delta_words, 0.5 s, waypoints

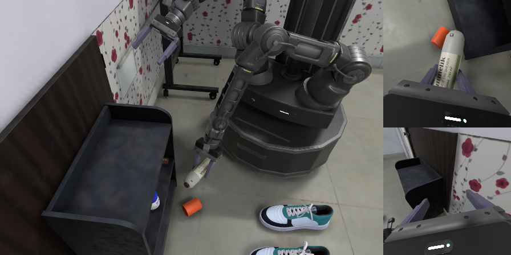R -162 466 855, -59 50 -63, -79 -23 56, 110. L 41 915 644, -25 94 -25, -80 -5 60, 52. Camera 1027, 0 71 71, 100 0 0

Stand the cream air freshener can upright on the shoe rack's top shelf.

R right 0 tipaway 0 L right 13 up 168 near 48 tipnear 12 cw 12 tipleft 21 close 10
